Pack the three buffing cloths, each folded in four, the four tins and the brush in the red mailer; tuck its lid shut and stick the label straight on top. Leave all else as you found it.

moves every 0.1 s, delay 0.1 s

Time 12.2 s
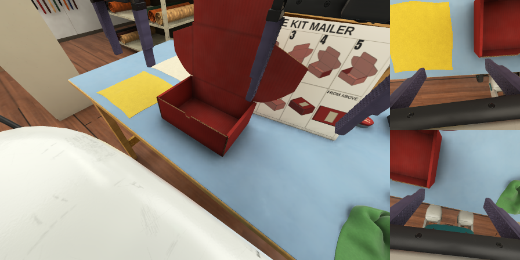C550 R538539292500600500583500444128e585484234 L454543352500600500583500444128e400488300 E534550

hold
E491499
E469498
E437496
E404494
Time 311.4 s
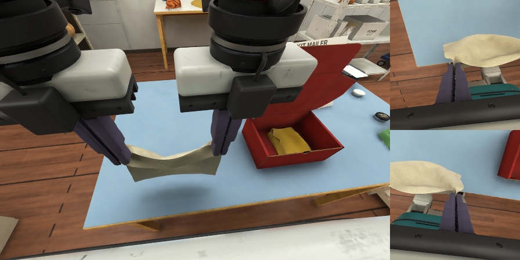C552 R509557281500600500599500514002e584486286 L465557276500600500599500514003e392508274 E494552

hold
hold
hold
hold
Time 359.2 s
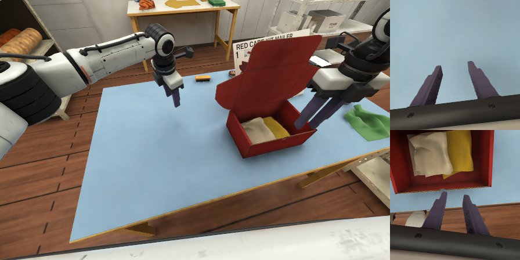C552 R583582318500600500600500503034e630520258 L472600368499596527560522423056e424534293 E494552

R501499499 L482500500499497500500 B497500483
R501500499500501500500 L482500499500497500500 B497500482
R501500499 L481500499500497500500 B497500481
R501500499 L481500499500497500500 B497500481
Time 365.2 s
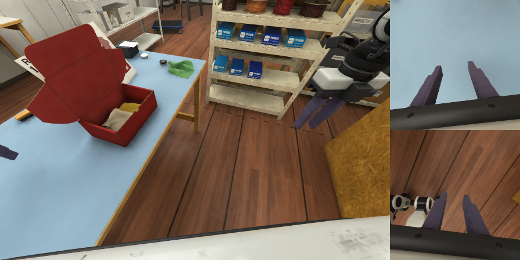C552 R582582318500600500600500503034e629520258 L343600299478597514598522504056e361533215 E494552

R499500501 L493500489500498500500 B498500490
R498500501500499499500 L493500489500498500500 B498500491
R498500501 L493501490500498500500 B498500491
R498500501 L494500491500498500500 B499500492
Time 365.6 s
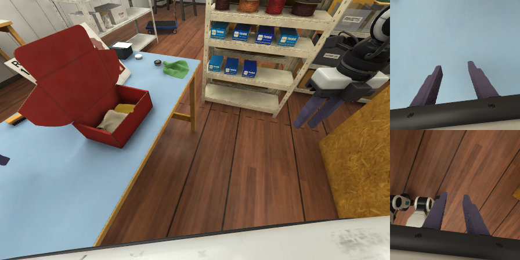C552 R582582318500600500600500504034e629519260 L340600294477596513597522507056e361532210 E494552

L495500492500498500500 B499500493
R499500501 L496500492500498500500 B499500494
R499500501 L496500493 B499500494
R498500501 L496500494500499500500 B499500495
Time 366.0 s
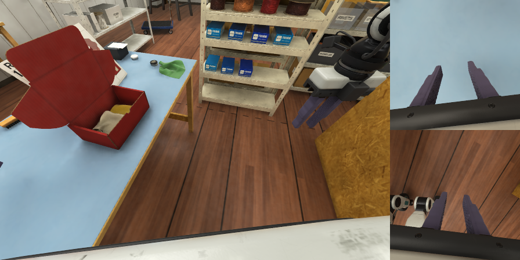C552 R581582319500600500600500504034e629519260 L338600290477596513597522509056e362532207 E494552

R498500501500499500500 L497500495 B499500496
R498500501 L498500495500499500500 B499500497
R499500501 L498500495
R499500502 L498500496500499500500 B500500499
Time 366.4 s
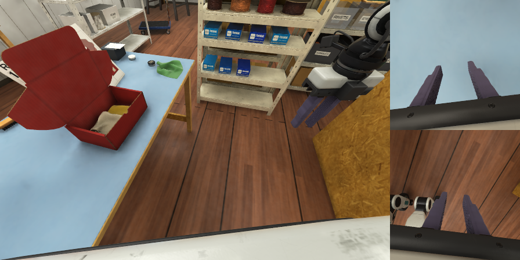C552 R580582319500600500600500505034e628519261 L337600288477596513597522511056e362532205 E494552

R498500502 L498500497
hold
R500500500500499501500 L500500498
R500500500 L500500499
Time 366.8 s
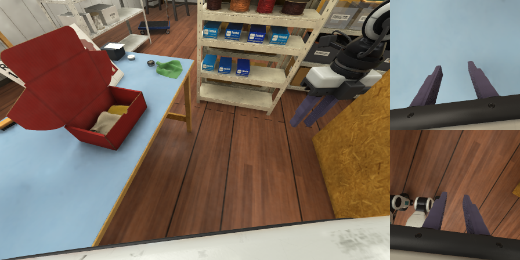C552 R580582320500600500600500505034e628519262 L336600287477596513597522511056e362532204 E494552

R500500500500500500500
hold
hold
hold
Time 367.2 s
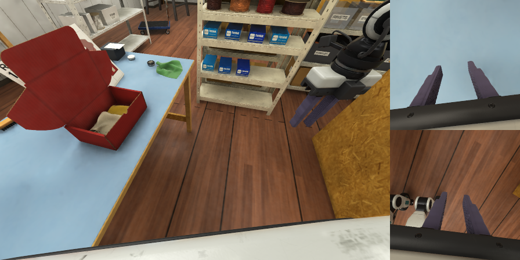C552 R580582320500600500600500505034e628519262 L336600287477596513597522511056e362532204 E494552

hold
L500500499 B501500500
L500500498 B502500500
L500500497 B503500500
L501500496 B504500500
L501500495 B506500500
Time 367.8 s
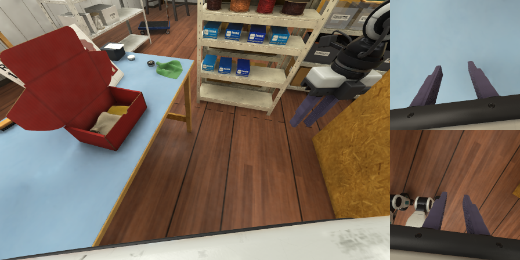C552 R580582320500600500600500505034e628519262 L336600286477596513597522511056e362531203 E494552

L501500494 B507500501
L501500493 B507500501
L501500491 B508500500
L501500491 B509500500
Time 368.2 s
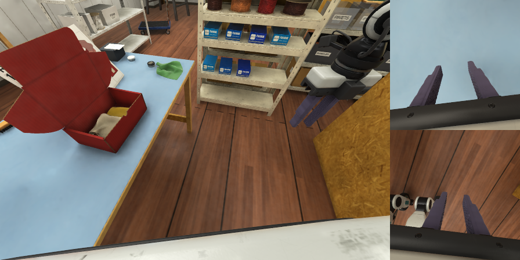C552 R580582320500600500600500505034e628519262 L337600283477596513597522511056e363531200 E494552

L501500491 B511500501
L501501490 B511500501
L501500489 B512500500
L502500488 B513500500
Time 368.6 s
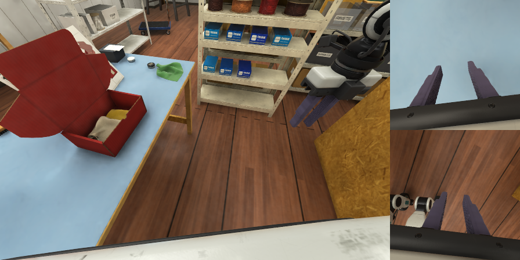C552 R580582320500600500600500505034e628519262 L337600279477596513597522511056e364530196 E494552

L502500487 B514500501
R499500501 L501501486 B514500501
L501500486 B514500501
R500500500 L502500486 B515500501
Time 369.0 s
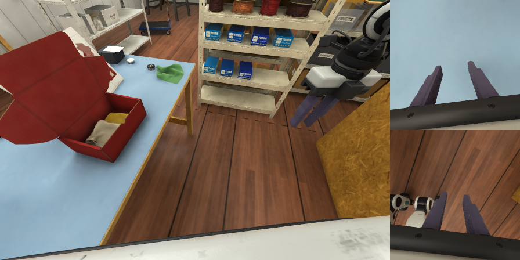C552 R580582320500600500600500505034e628519263 L338600273477596513597522511056e366530190 E494552

L502500486500501500500 B516500501
L502500486 B516500500
L502500486 B516500500
L502500485e506503487 B517500501
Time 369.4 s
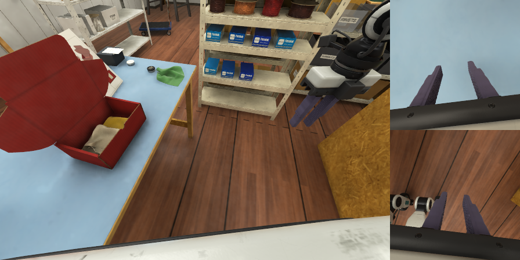C552 R580582320500600500600500505034e628519263 L339600267477596513597522510056e369528184 E494552

L502500483 B517500501
L502500483 B517500501
L502500484 B517500501
L502500485 B517500501
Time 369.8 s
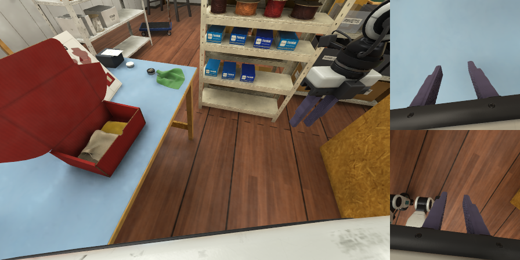C552 R580582320500600500600500505034e628519263 L340599259477596513597522510056e372529178 E494552

L502501485 B517500501
L502500484 B516500501
L502500486 B516500500
L502500486 B516500500
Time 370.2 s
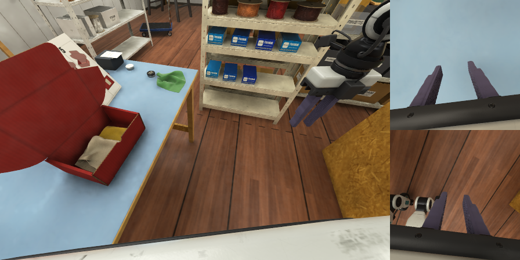C552 R580582320500600500600500505034e628519263 L341599253477596513597522510056e376528172 E494552

L502500486 B516500501
L502500485 B515500501
L501500485 B514500501
L501500487500501500500e509503489 B514500501
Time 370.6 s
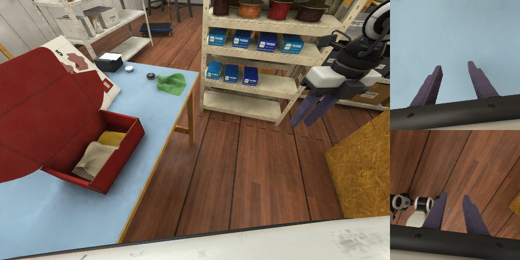C552 R580582320500600500600500505034e628519263 L341600246477596513597522510056e380527166 E494552

L501500488 B514500501
L502500490 B513500500
L502501490 B511500500
R501500499 L501500490 B510500500
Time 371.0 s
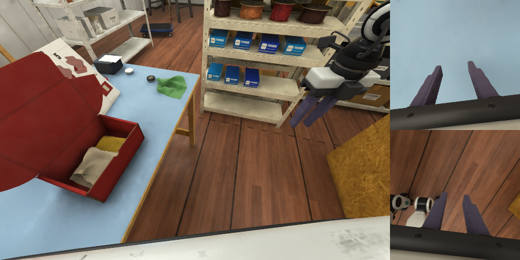C552 R580583320500600500600500505034e628519262 L342600241477596513597522509056e384528162 E494552

L501500490 B510500501
L501500492 B510500501
R499500501 L501500492 B508500500
L501500494 B507500500
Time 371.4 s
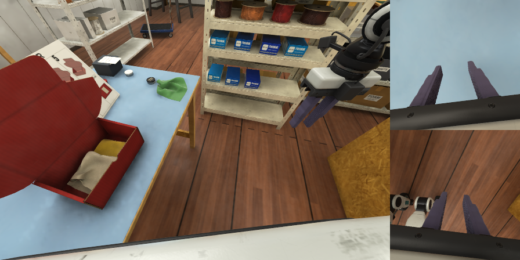C552 R580583320500600500600500505034e628519262 L343600237477596513597522510056e387527159 E494552

R500499499 L500500494 B506500500
L500500495 B505500500
L500500497 B504500500
R500500500 L500500498
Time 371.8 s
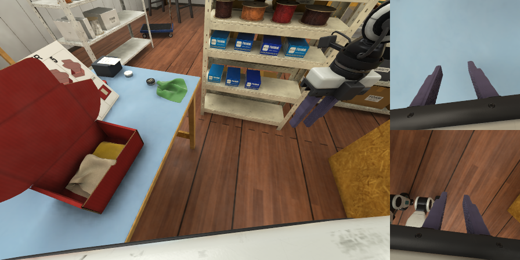C552 R580583320500600500600500505034e628519262 L343600235477596513597522509056e388527158 E494552

L500500499 B502500501
hold
hold
hold
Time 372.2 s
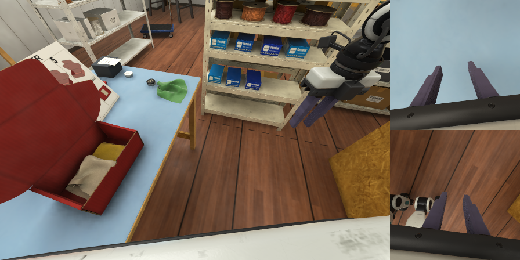C552 R580583320500600500600500505034e628519262 L343600235477596513597522509056e389527158 E494552

hold
E508498
E530494
E562489
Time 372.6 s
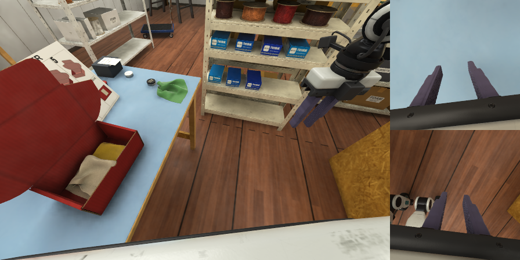C552 R581583318500600500600500503034e628519259 L343600238477596513597522508056e387527160 E495551

E594483
E621479
E639476
E645475
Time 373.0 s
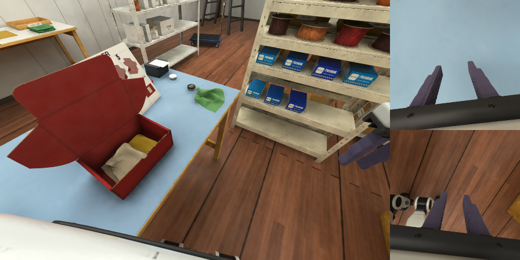C547 R610585276500600500593500463034e630521204 L360602298484596521592522468056e369529208 E519547

E638476
E619479
E590484
E555490
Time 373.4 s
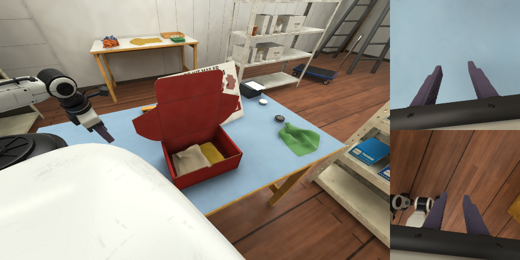C542 R619587205500600500558500418034e596523134 L421604361499596526560522423056e380531281 E552541

hold
hold
hold
hold
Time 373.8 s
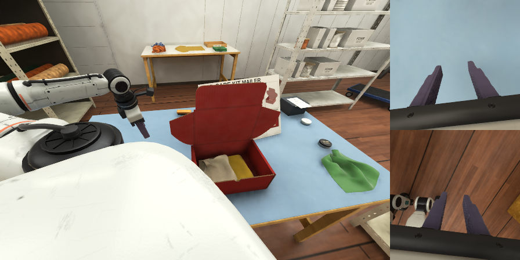C540 R616588189500600500546500411034e583524121 L441605370502596526549522415056e389532296 E560540

hold
hold
L503500504500501500500
L506500510500501499503
L510500518500502499500
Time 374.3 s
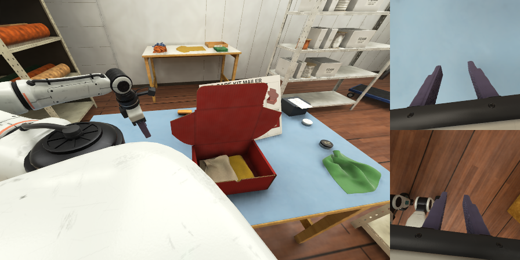C540 R616588189500600500546500411034e583524121 L442605372503596526548522415056e390532298 E560540

L514500525500504499500
L519500531499505499500
L521500535499505498500e516507534
L523500537500505498500
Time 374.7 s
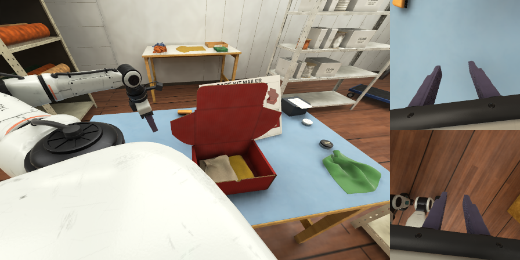C540 R616588189500600500546500411034e583524121 L450605385507597524543519412059e395534312 E560540

L524500538501506498500
L524499538501506499500
L523499537501505499500
L522500534502506499500
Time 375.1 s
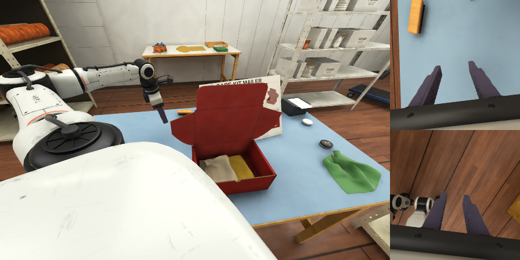C540 R616588189500600500546500411034e583524121 L460605401511597524535518408059e406535326 E560540

L522501533502506499500
L524503535502506500500
L526504536502507500500
L525505534503508500500
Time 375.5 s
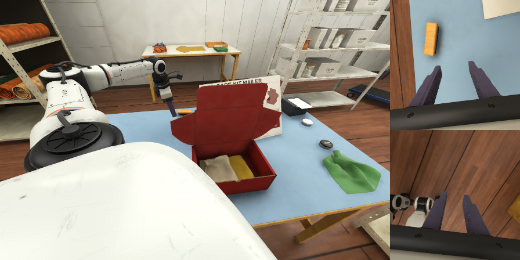C540 R616588189500600500546500411034e583524121 L470606416514596524526520405059e419536338 E560540

L523504531503507500500
L517504523502505500500
L511503515502503500500
L505501508
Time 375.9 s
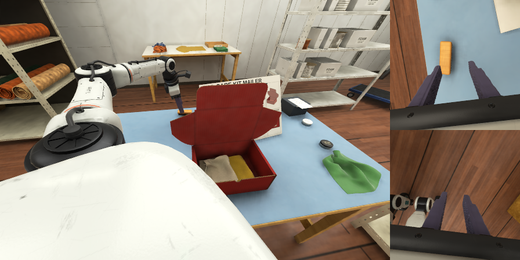C540 R616588189500600500546500411034e583524121 L478608427517595525518522404059e430538345 E560540

hold
hold
hold
L500504505499505499500
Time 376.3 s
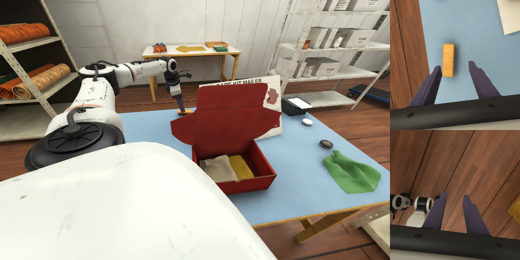C540 R616588189500600500546500411034e583524121 L479608427517595526518523404059e431538345 E560540

L501509509498509499497
L502513512498510499500
L502515513499510499500
L502515510499506499500
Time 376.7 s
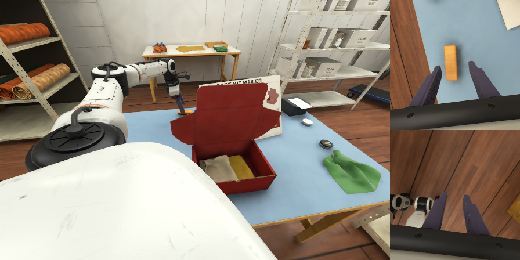C540 R616588189500600500546500411034e583524121 L479613432522596520504519402059e440540348 E560540

L502515506500502500500
L502514504
L502513503501500500496
L503511502
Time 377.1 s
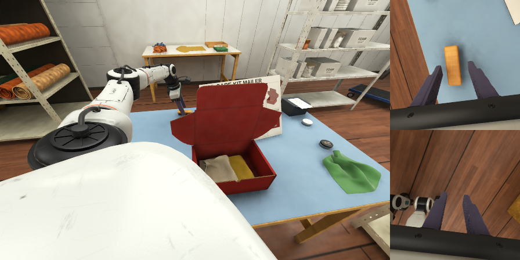C540 R616588189500600500546500411034e583524121 L480619434523595519502519402052e445542350 E560540

L502508502500500500490
L501504502
L500503501500500500488
L500503500
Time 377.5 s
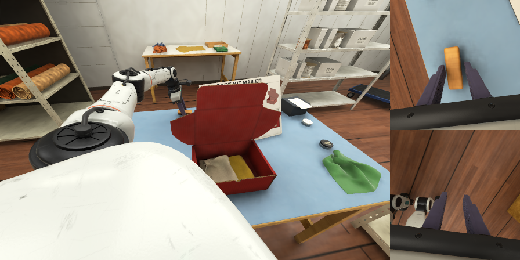C540 R616588189500600500546500411034e583524121 L481621435523595519502519402033e447544350 E560540

L499503500
hold
hold
L499503500500499501490
hold
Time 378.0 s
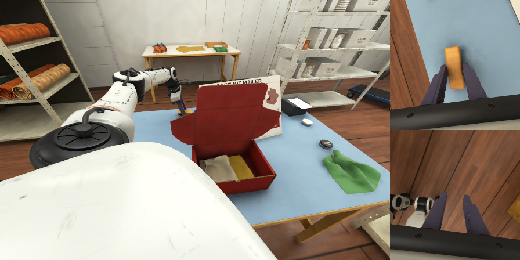C540 R616588189500600500546500411034e583524121 L481622435523595519502519402033e447544350 E560540

hold
hold
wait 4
L498490497
L496477492
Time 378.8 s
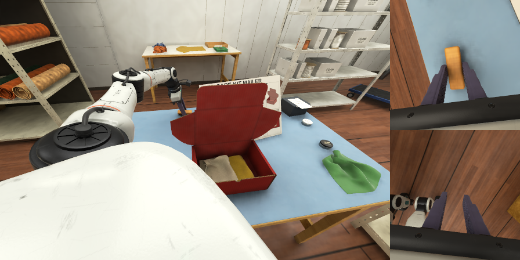C540 R616588189500600500546500411034e583524121 L481621435523595519502519402033e445543350 E560540

L495472488
L493475485499500500500
L491481482498499500500
L489486478497499501500
